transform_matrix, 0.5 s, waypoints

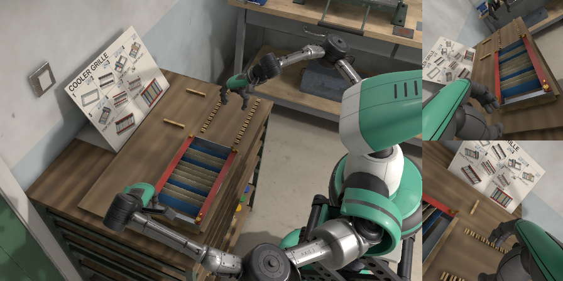R 525 -138 181, 0 0 -100, 99 -11 0, 54, tips 15 12 125, 24 82 125, 6 81 125, -10 41 66, -22 39 59. L 575 369 202, 0 -6 -100, -31 95 -5, 22, tips 15 -28 124, 24 -66 125, 6 -65 125, -10 -40 66, -22 -39 59. Base. Camera 228 778 1080, 25 -61 -75, -92 -40 1
right matrix: 0.112 0.994 -0.003 0.525 0.994 -0.112 -0.001 -0.138 -0.001 -0.003 -1.000 0.181; gripper: 0.054; thumb: 0.015 0.012 0.125; index: 0.024 0.082 0.125; middle: 0.006 0.081 0.125; ring: -0.010 0.041 0.066; little: -0.022 0.039 0.059
left matrix: -0.950 -0.311 0.001 0.575 -0.311 0.949 -0.056 0.369 0.017 -0.054 -0.998 0.202; gripper: 0.022; thumb: 0.015 -0.028 0.124; index: 0.024 -0.066 0.125; middle: 0.006 -0.065 0.125; ring: -0.010 -0.040 0.066; little: -0.022 -0.039 0.059
base: 0.000 0.000 0.000

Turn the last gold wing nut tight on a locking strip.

right matrix: 0.146 0.989 -0.004 0.532 0.989 -0.146 -0.001 -0.152 -0.001 -0.003 -1.000 0.190; little: -0.021 0.039 0.059
left matrix: -0.950 -0.311 0.001 0.576 -0.311 0.949 -0.056 0.370 0.017 -0.054 -0.998 0.202; index: 0.024 -0.067 0.125
